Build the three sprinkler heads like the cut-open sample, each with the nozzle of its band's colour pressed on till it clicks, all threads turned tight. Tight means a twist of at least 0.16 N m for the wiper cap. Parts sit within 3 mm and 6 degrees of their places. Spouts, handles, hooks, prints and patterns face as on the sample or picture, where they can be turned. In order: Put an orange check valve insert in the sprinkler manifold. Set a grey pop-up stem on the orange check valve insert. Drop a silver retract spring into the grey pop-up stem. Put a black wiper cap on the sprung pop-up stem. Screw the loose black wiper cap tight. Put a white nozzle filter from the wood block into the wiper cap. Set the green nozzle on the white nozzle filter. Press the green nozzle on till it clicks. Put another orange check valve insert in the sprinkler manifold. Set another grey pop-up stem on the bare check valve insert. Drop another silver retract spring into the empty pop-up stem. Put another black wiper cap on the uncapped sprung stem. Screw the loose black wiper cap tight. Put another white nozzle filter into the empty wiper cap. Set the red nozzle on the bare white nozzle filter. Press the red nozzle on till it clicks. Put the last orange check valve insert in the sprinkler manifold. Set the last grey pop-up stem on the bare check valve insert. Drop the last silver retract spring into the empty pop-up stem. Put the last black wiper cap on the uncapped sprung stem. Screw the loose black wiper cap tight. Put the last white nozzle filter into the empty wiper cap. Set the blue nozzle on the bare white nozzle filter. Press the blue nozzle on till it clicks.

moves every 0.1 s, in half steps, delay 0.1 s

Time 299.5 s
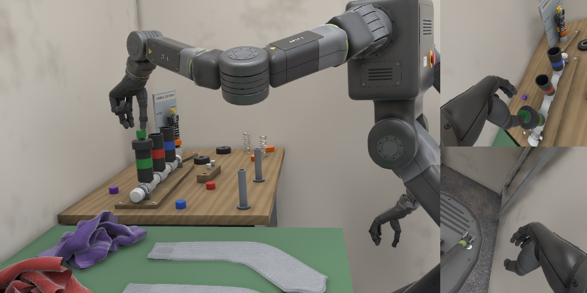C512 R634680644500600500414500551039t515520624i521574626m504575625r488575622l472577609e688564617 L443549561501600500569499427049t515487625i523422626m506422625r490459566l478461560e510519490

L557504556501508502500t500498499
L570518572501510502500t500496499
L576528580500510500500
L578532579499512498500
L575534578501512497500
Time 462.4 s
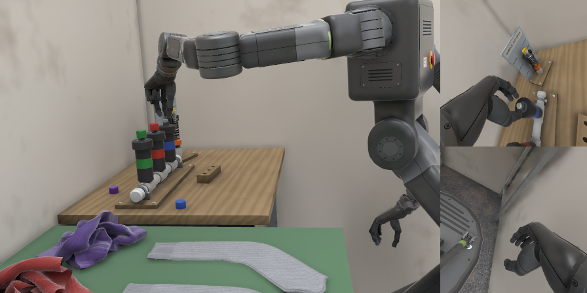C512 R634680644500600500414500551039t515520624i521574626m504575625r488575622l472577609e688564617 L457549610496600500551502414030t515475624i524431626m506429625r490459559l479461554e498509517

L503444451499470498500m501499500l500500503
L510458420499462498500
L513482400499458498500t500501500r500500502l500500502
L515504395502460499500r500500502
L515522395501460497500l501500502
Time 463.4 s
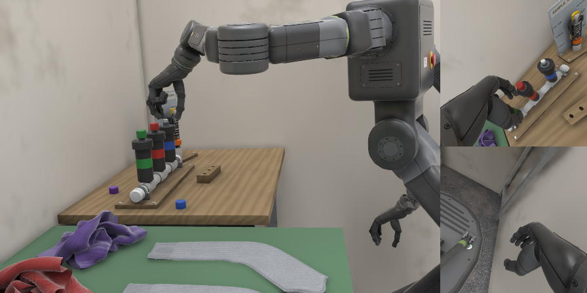C512 R634680644500600500414500551039t515520624i521574626m504575625r488575622l472577609e688564617 L463548570497600500592502461038t515480624i524427626m507426625r490460566l479461559e509506487

L513560409501458497500
L511562410501458497500
L510568416499458498500
L509572418499460498500
L510578425499460498500
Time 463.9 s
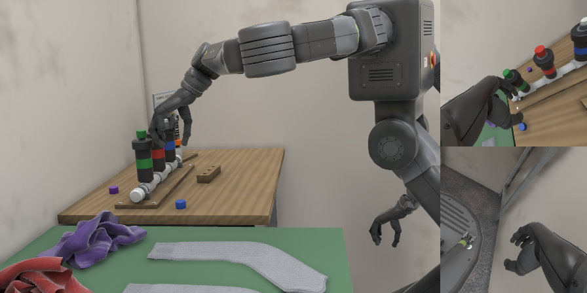C512 R634680644500600500414500551039t515520624i521574626m504575625r488575622l472577609e688564617 L467563548499600500600501495038t515480624i524427626m507426625r490460566l479461559e519507474

L508580430501460497500
L508586439501460497500
L505586450500462500500e499508503
L504576469500470500500
L499558485500478500500
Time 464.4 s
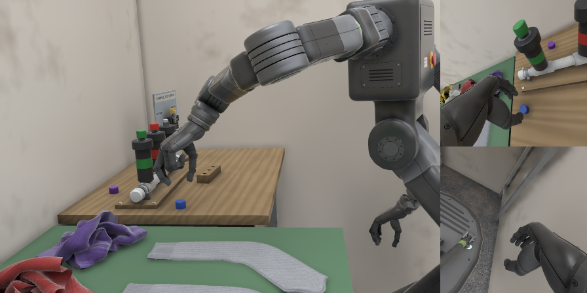C512 R634680644500600500414500551039t515520624i521574626m504575625r488575622l472577609e688564617 L470583533500600500596500527038t515480624i524427626m507426625r490460566l479461559e523509471

L499532494499488498500
hold
L497502499
hold
hold
L497514499500496500500t500495500i500506500m500505500
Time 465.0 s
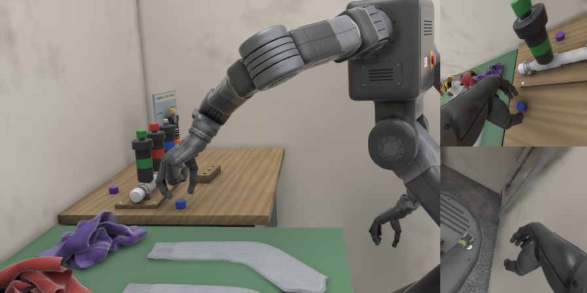C512 R634680644500600500414500551039t515520624i521574626m504575625r488575622l472577609e688564617 L470588532500600500594500535038t515480624i524427626m507426625r490460566l479461559e521511473

L497528499500494500500
L497534499t500495500i499506500m500505500
L497530499t500496500i499506500m500505500
L497520499500502500500t500496500i500506500m500505500
Lt500496500i500506500m500505500
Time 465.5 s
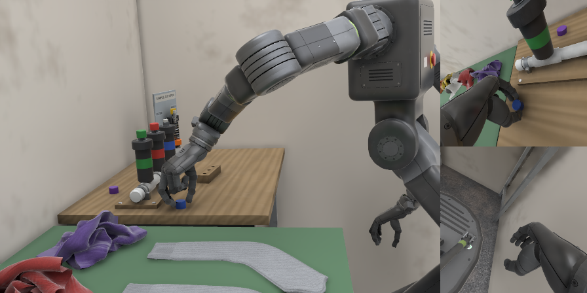C512 R634680644500600500414500551039t515520624i521574626m504575625r488575622l472577609e688564617 L470594532500600500593500537024t515474624i523435626m507433625r490460566l479461559e520513475

Lt500496500i500506500m500505500
L497502499500502500500t500501500i500501500m500505500
Lt500497499i500503499m500501499
L497500499t501490497i499505498m499502498r500499498l500500499
L498490501502502499500t502484496i499507498m499504498r500500497l500500497
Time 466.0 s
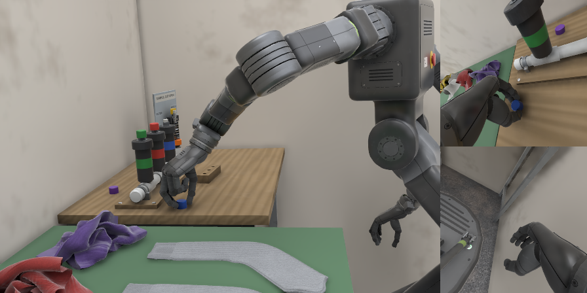C512 R634680644500600500414500551039t515520624i521574626m504575625r488575622l472577609e688564617 L470595532500600500593500535020t515474625i524439626m507438625r490460566l479461559e520514475

L498476501t501488497i499506498l501500497
L496456502500506500500r500500497
L497438506500510500500r500500497l501499497
L492414520500516500500i498507498
L491400534500518500500t502489498r500500497l500500498
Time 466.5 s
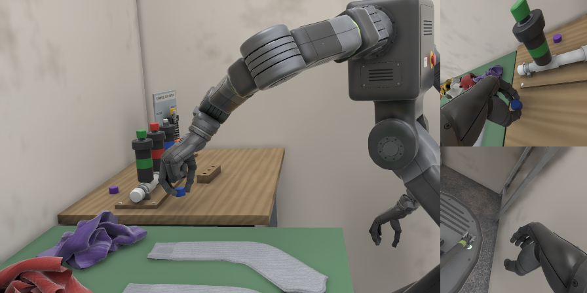C512 R634680644500600500414500551039t515520624i521574626m504575625r488575622l472577609e688564617 L470585533500600500595500531018t514471624i524439626m506438625r490460562l479460555e522511472

L488400554499520498500r500499497l500500498
L485408567499520498500
L482416582500522500500
L481426589500520500500t502489497r500499498l500499498e457494547
L481436596500520500500e450490560
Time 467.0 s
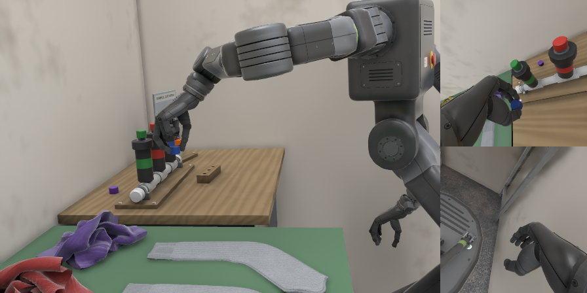C512 R634680644500600500414500551039t515520624i521574626m504575625r488575622l472577609e688564617 L467562548500600500599500514018t514472624i524439626m506438625r490459558l479460553e518508476

L479444602500520500500
L479452606500520500500r499499499l500499499
L477458607502520499500
L477464610502520499500
L477472611500522500500
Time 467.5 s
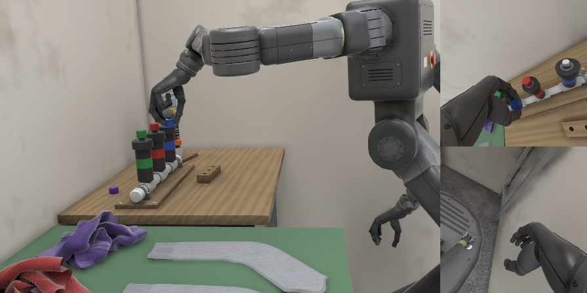C512 R634680644500600500414500551039t515520624i521574626m504575625r488575622l472577609e688564617 L463549573500600500600500497018t514471624i524439626m506438625r490458556l478458551e506507493

L478478613500522500500
L477482614501520502500e473488594
L478490609503518501500r500499499
L481496601501518502500t502487496i499508497m500506497
L484508576500514500500t502486496i499509497
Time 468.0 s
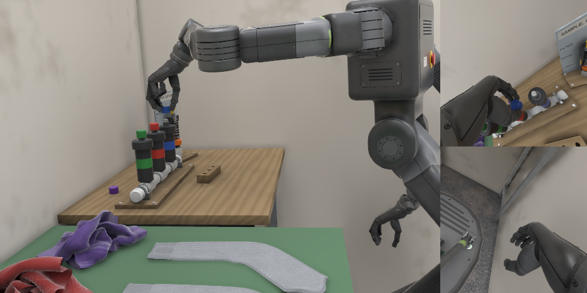C512 R634680644500600500414500551039t515520624i521574626m504575625r488575622l472577609e688564617 L458545601500600500598500480018t514471624i524439626m506438625r490457556l478458551e498506516

L488514554500510500500
L492514527m500505498
hold
hold
hold
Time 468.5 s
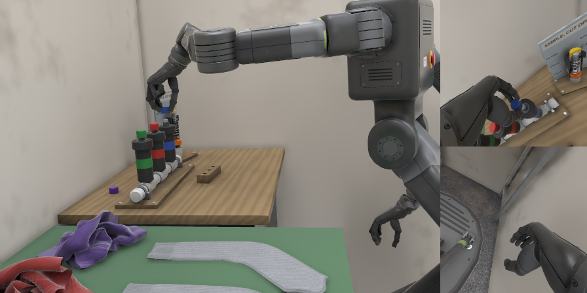C512 R634680644500600500414500551039t515520624i521574626m504575625r488575622l472577609e688564617 L456547610500600500597500475018t514471624i524439626m506438625r490457556l478458550e497507527

hold
L496508500503500501500
L496514500505500502500
L495520498507500501500
L495518498505500502500
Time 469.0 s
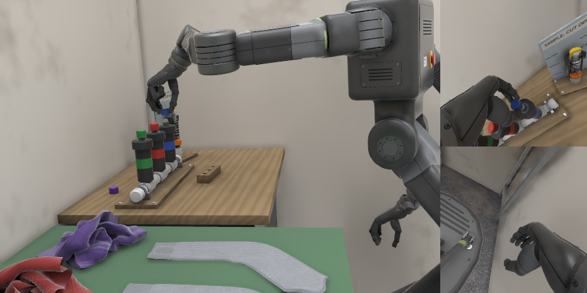C512 R634680644500600500414500551039t515520624i521574626m504575625r488575622l472577609e688564617 L456548611499600502597501475018t514471624i524439626m506438625r490457556l478458550e497508526

L497522499
L498522501
L498522501
L496518500502500499500
L497514499
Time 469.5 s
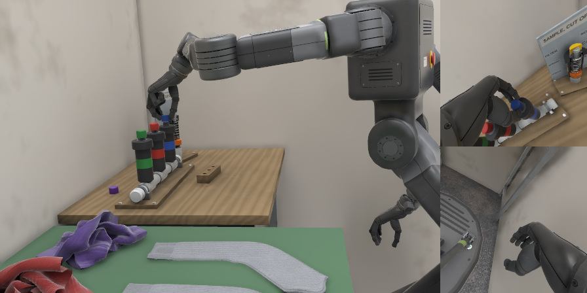C512 R634680644500600500414500551039t515520624i521574626m504575625r488575622l472577609e688564617 L456553611499600504597502475018t514471624i524439626m506438625r490457556l478458550e497510525

hold
L497502499
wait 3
L497502499500502500500t501493498i499504498m500503499
Lt501500500i500501500m500501500
L497502499500502500500t500501500i500499500m500499500
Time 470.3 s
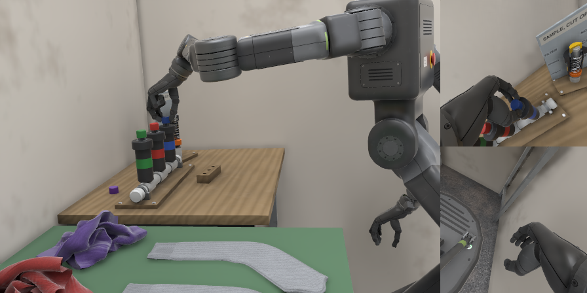C512 R634680644500600500414500551039t515520624i521574626m504575625r488575622l472577609e688564617 L456554611499600504597502474018t514472624i524439625m506438625r490457556l478458550e497511525

L497502499500502500500t500501500i500498500m500498500
L497500499t500501500i500498500m500497500
L496496500t500502500i500497500m500497500
L496478500500498500500t500506500i500491500m500493500r500501504l501502502
L494464501499496498500t500504500r500501503l501502505e497476506
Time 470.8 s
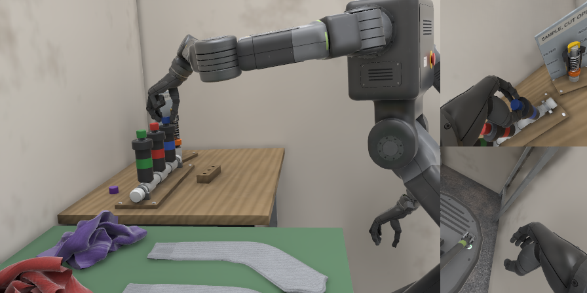C512 R634680644500600500414500551039t515520624i521574626m504575625r488575622l472577609e688564617 L456554611499600504596502473023t514474624i524436626m506435625r490457556l478458550e497511524

L480468504495496498500i499495500r500502507l500501504e496474518
L464486508492498498500r500501504l500501506e496480531
L464504508492500498500t501500500
L475514504r500500502l501500504
L489522501r500500502
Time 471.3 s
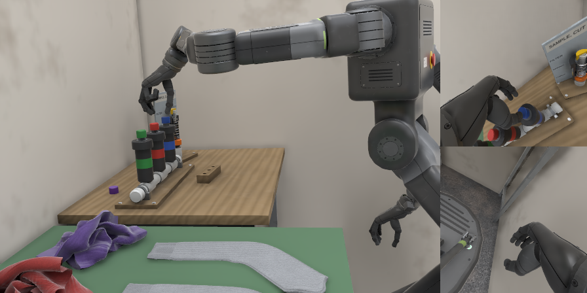C512 R634680644500600500414500551039t515520624i521574626m504575625r488575622l472577609e688564617 L451548612500600500597500475034t514478624i523429626m506429625r490459562l478461558e496507529

L495522498r500500502
L497526499r500500502
L496532500500500500500
L495538498
L495542498t500498501
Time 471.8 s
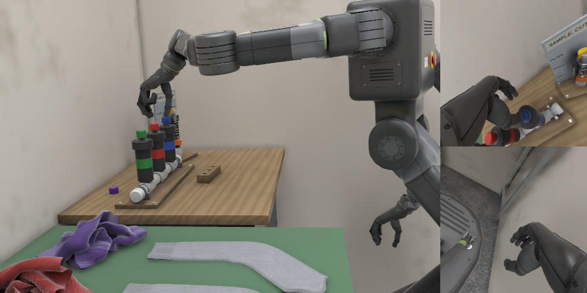C512 R634680644500600500414500551039t515520624i521574626m504575625r488575622l472577609e688564617 L450551612500600501597500474035t515479624i523429626m506429625r490459565l479461560e497508530

L496544497
Lt501497501
hold
Lt502497501
Lt502496501
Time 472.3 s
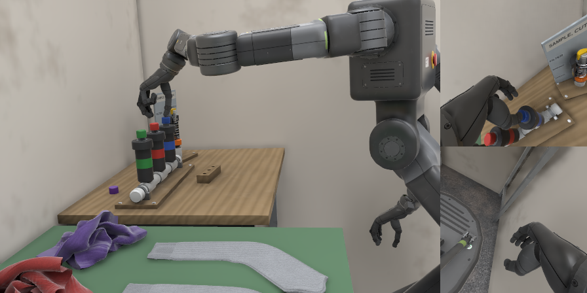C512 R634680644500600500414500551039t515520624i521574626m504575625r488575622l472577609e688564617 L450551613501600501597499474035t514479624i523429626m506429625r490459566l479461560e497509531

L495536496t503504501i500493500m500493500
L495526496t503511501i500488500m500487501
L495510496t503519500i500483500m500483500
L498492496t503521500
L507472496t502521499
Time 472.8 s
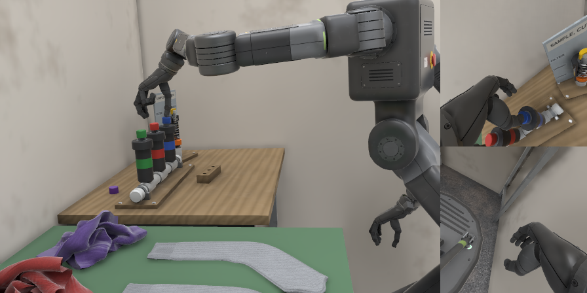C512 R634680644500600500414500551039t515520624i521574626m504575625r488575622l472577609e688564617 L450551612502600500597498475059t516488625i523414626m506414625r490459566l479461560e497508531

L515448494t500508499
L529432491t498497500e499464485
L545424487t498494500
L553418485t499495500
L556422486
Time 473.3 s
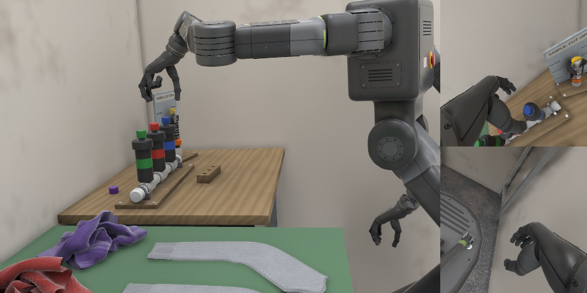C512 R634680644500600500414500551039t515520624i521574626m504575625r488575622l472577609e688564617 L457536610500600500597500475072t515497624i523411626m506411625r490459566l479461560e496503528

L548434488
L538452491
L524468494
hold
L499498498
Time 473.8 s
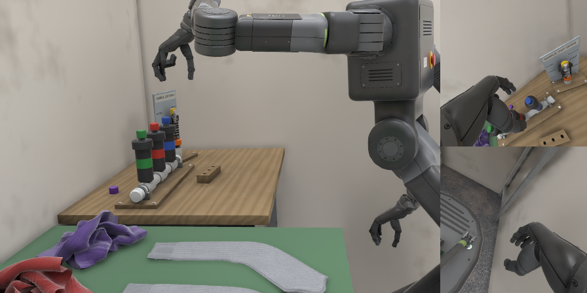C512 R634680644500600500414500551039t515520624i521574626m504575625r488575622l472577609e688564617 L467523608500600500597500475070t515496624i523411626m506411625r490459566l479461560e497497525

hold
hold
hold
hold
hold
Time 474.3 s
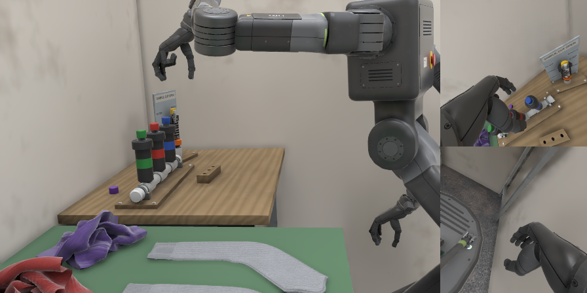C512 R634680644500600500414500551039t515520624i521574626m504575625r488575622l472577609e688564617 L467523608500600500597500475070t515496624i523411626m506411625r490459566l479461560e497496525

hold
hold
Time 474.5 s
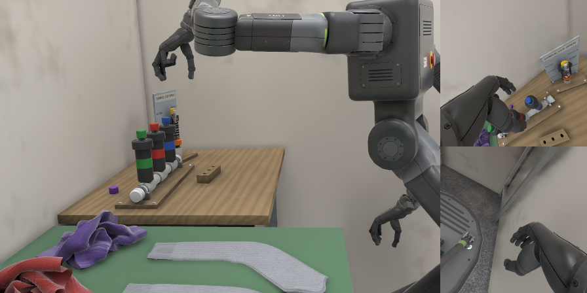C512 R634680644500600500414500551039t515520624i521574626m504575625r488575622l472577609e688564617 L467523608500600500597500475070t515496624i523411626m506411625r490459566l479461560e497496525

hold
L497500499
done
